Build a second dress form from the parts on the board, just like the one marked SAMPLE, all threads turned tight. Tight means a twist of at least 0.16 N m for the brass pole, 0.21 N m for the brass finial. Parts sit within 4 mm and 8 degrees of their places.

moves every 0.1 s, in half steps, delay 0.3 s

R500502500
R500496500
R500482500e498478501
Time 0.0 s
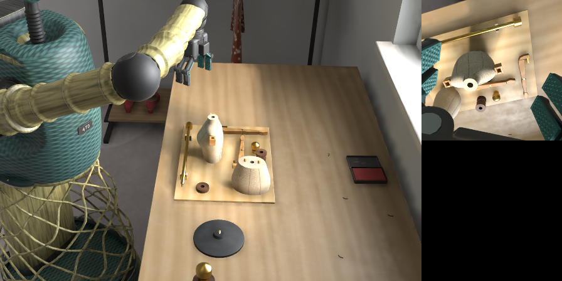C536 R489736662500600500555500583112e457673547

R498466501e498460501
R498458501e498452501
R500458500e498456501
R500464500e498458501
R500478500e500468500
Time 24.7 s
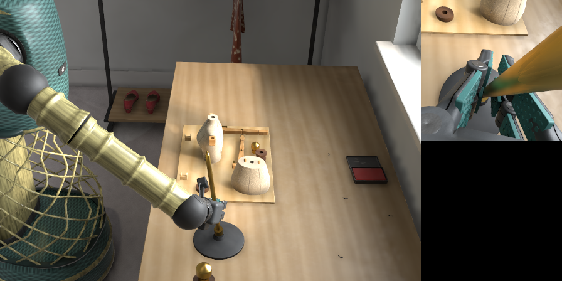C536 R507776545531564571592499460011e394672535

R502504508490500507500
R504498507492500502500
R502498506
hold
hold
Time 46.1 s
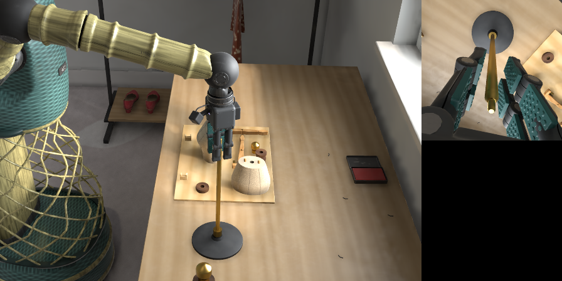C536 R507725545500600500462500592026e390640553

R501502502498398501500e495528474
R501502502498424501500
R500502500500466500500
hold
hold
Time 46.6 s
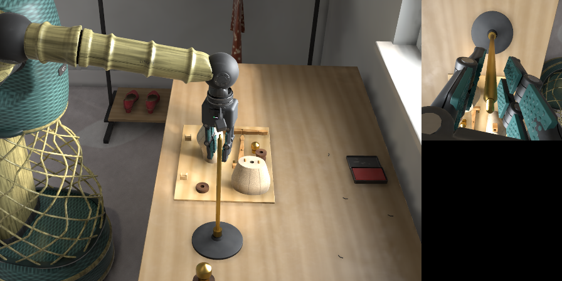C536 R507725545500600500402500519026e388648545

R499502502500500500474
R501502502
hold
hold
R498500501
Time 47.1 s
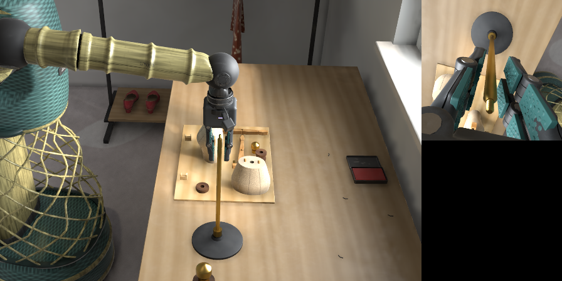C536 R507726545500600500400500504024e388650544

hold
hold
R498500501500528500500
R500500500500570500500
R500500500500596500500e503470524
R501500502500604500500
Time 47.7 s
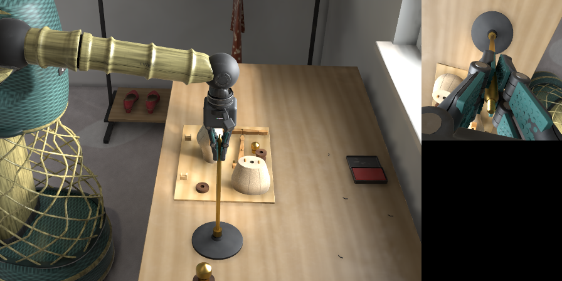C536 R507726545500600500400500504005e388650544

R498500501500604500500
R500500500500602500500e505468532
R500500500500604500500
R500500500500604500500
R498500501500604500500e509464539
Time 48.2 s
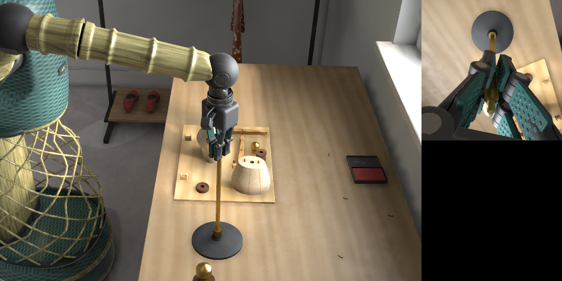C536 R507726545500600500436500577005e390642550

R499500502500604500500
R500500500500606500500
R500500500500604500500e514468548
R501500502500602500500
R498500501500604500500
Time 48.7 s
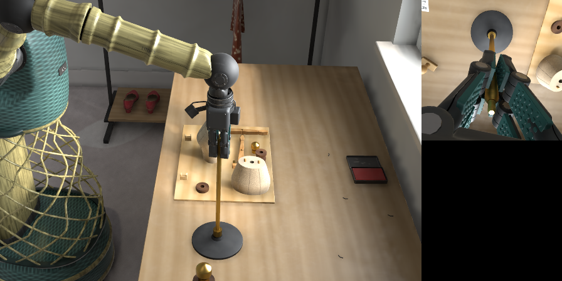C536 R507726545500600500529500596005e393634560

R500500500498604501500e518470555
R501502502498604501500
R498502501500602500500
R499502502498602501500
R501502502498604501500e527484563
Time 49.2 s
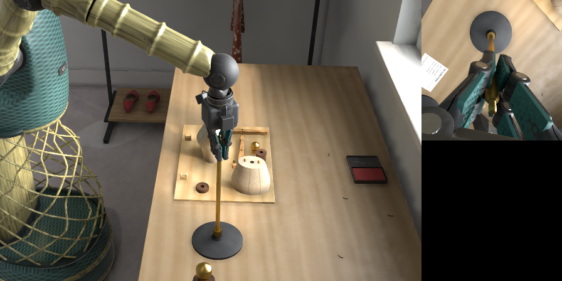C536 R507726545500600501596500528005e398626574

R500502500500604500500
R500502500500602500500
R501502502501602502500
R501502502501604502500e532496561
R499502502500604500500
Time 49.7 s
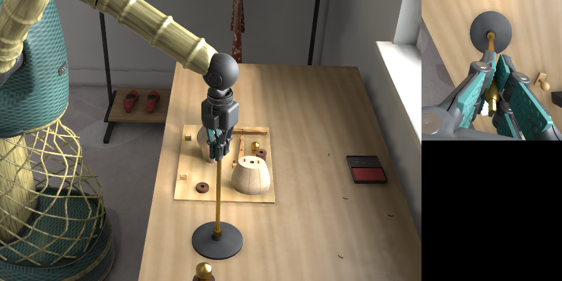C536 R507726545500600500577500436005e405621590

R499502502500604500500
R501502502500602500500
R501502502500574500500e522508539
R501502502500534500500
hold
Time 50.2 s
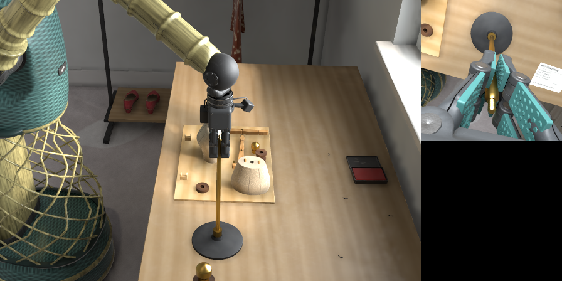C536 R507726545500600500489500401005e415621607

hold
hold
R500502500500498500520
hold
Re503500512
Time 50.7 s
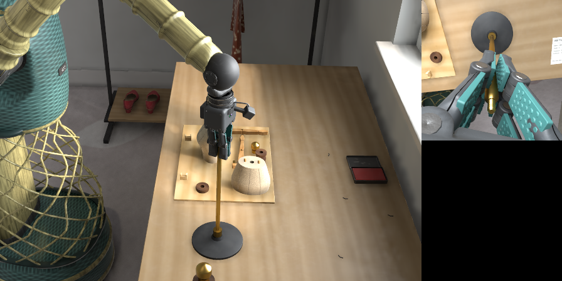C536 R507726545500600500456500410005e418623612

R498502501
hold
R498502501500476500500e499498502
R500502500500440500500
R500502500498414501500
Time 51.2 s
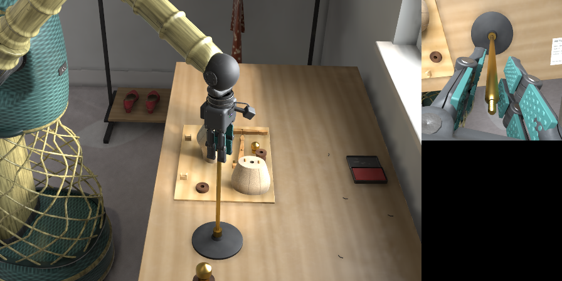C536 R507726545500600500456500410026e419623614

R498500499498400501500
R498500499500392500500
R500500500500392500500e459492431
R500500500500390500500
R500500500500390500500
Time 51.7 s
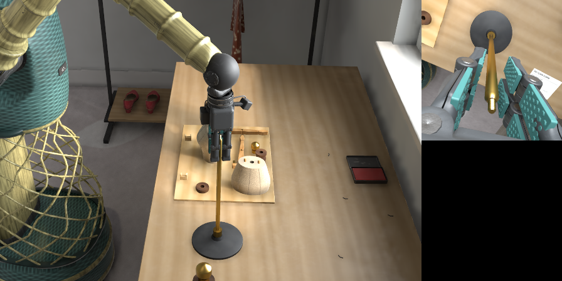C536 R507726545499600500524500403026e415621607

R499502502500392500500
R501502502500392500500e464508433
R500502500500392500500
R500500500500392500500
R501500502500392500500e468520439
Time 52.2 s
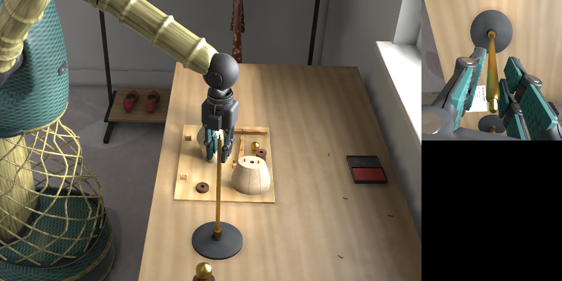C536 R507726545500600500596500472026e405621589

R499500502500390500500
R498502501500390500500
R500502500500392500500e475530443
R501502502498392501500
R500502500498392501500
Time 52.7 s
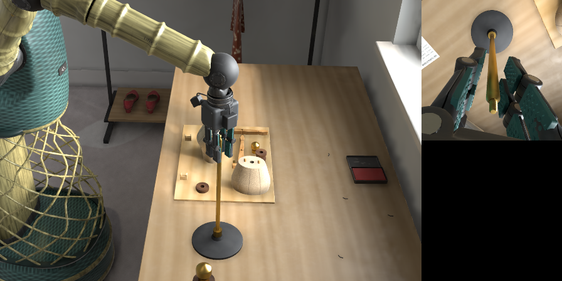C536 R507726545500600500572500569026e397627572

R499502502500390500500e482534451
R499502502500390500500
R500502500500392500500
R500502500500390500500e488536460
R501502502500390500500
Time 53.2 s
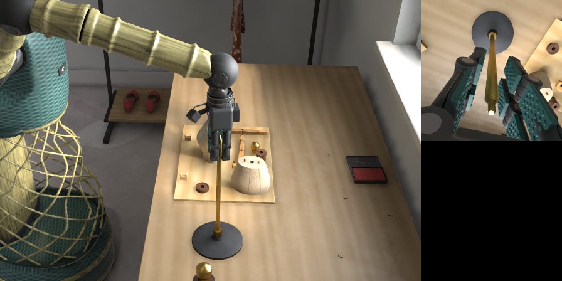C536 R507726545500600500477500597026e392635558

R498502501500392500500
R499502502498406501500e493528475
R501502504500446500500
hold
R501500502500498500500
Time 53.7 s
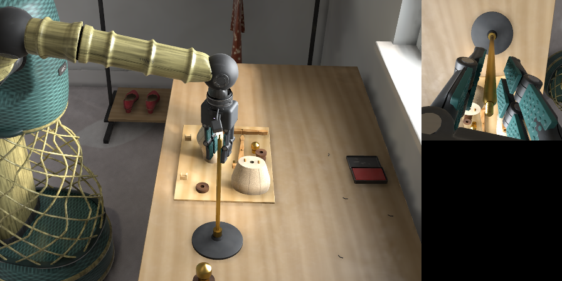C536 R507726545500600500405500531026e389645548

hold
hold
R498502501500500500474
hold
hold
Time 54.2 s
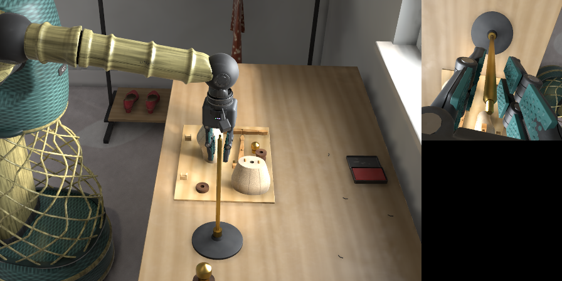C536 R507726545500600500401500516026e389647545

hold
hold
hold
R500500500500514500500
R500500500500552500500
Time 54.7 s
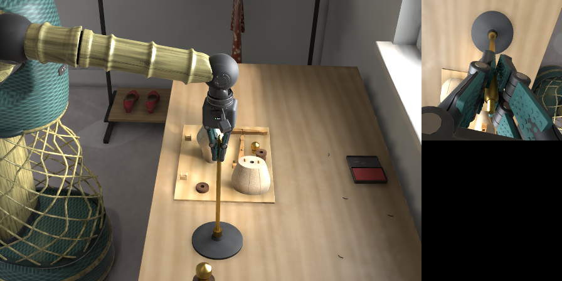C536 R507726545500600501401500516006e388647545

R498500501500588500500
R498500501500602500500e504466528
R500500500500604500500
R500500500500602500500
R498500501500602500500e507466538
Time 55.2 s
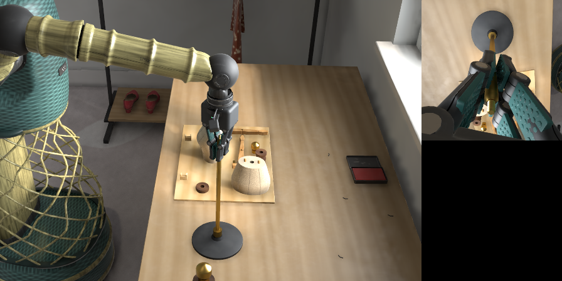C536 R507726545500600501418500558005e389644548

R498500501500602500500
R499500498500602500500
R500500500500602500500e513466544
R499502502500602500500
R498502501500600500500
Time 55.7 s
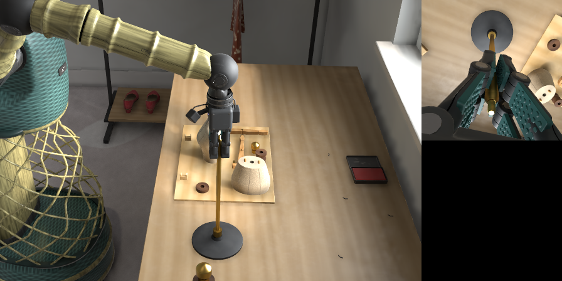C536 R507726545500600501502499600005e392635558

R500502500500602500500e519470551
R500502500498604501500
R498502499498602501500
R498502501498600501500e521478558
R500502500498600501500
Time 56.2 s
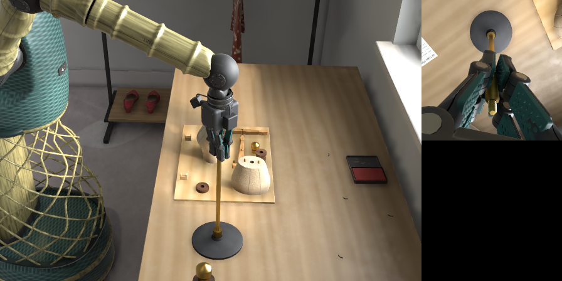C536 R507726545500600501584500555005e397627570

R498502499500602500500
R498502501498602501500
R501502502499602502500e531490564
R501502502501602502500
R498502501500600500500
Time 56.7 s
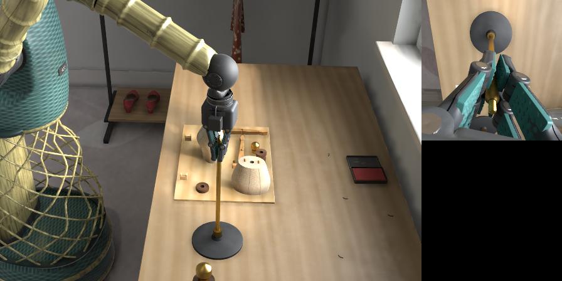C536 R507726545500600501593500462005e403622586

R498502501500602500500
R501502502501602502500e532504561
R500504500501602502500
R498502501500600500500
R498502501500588500500
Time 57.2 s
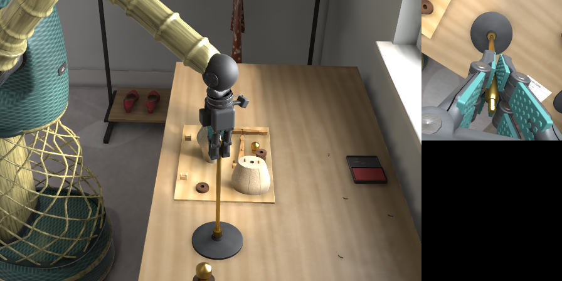C536 R507726545500600501521501402005e412621603

R501502502498550501500
R500502500498516501500
hold
hold
R498502501500500500520
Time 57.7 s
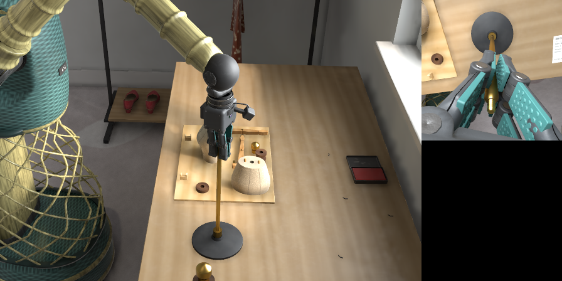C536 R507726545500600501452500412005e420624616

hold
Re503502510
R501502502
R503502503498488501500e502500508
R501500502498454501500
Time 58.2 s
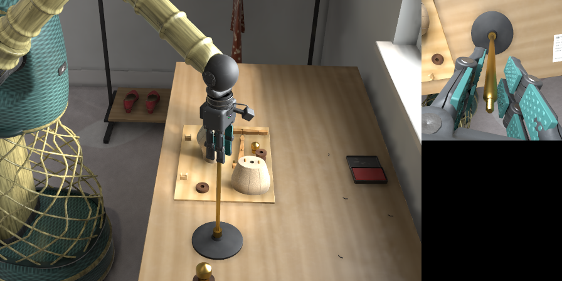C536 R507726545500600501452501412026e421624616

R498502501500424500500
R498502499500408500500
R500502500500400500500
R502500501500396500500
R501500502500394500500
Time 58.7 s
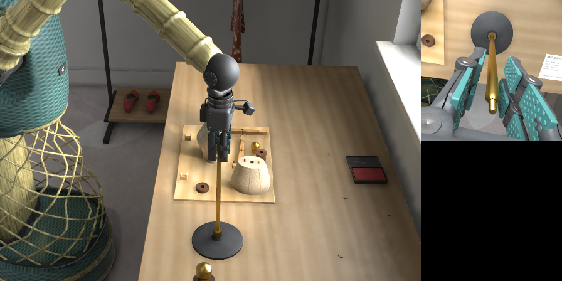C536 R507726545499600500491500400026e419623614

R498500501499394498500
R498500501499396498500
R500500500500396500500e463502436
R501502502498394501500
R500502500498394501500
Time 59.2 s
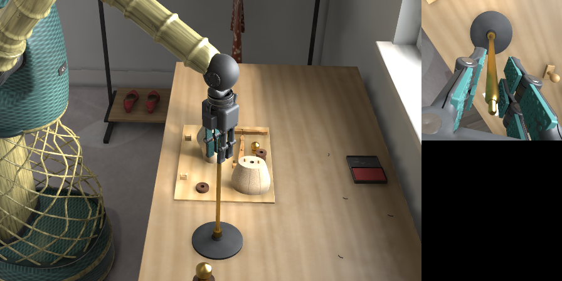C536 R507726545500600500579500438026e410621599

R501500502500394500500e466514435
R501500502500394500500
R500502500500394500500
R498502501500396500500e472522439
R499502502500394500500
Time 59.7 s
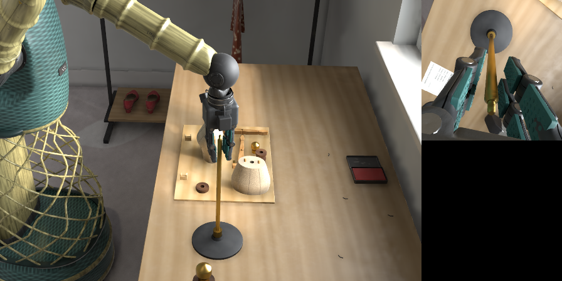C536 R507726545500600500594500534026e402623582

R498500501500394500500
R500502500498394501500e479530448
R501502502498396501500
R501502502500394500500
R501502502500396500500
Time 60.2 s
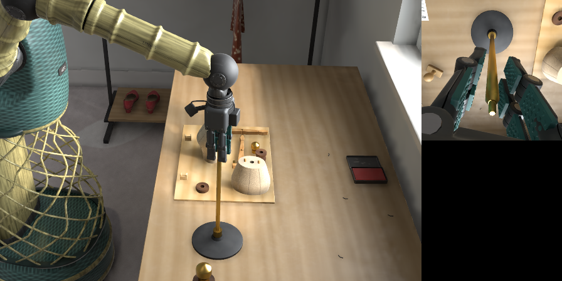C536 R507726545500600500522500598026e395630566

R498502501500394500500e486534458
R499502502500394500500
R500502500498396501500e489534464
R501502502498394501500
R501502502500394500500
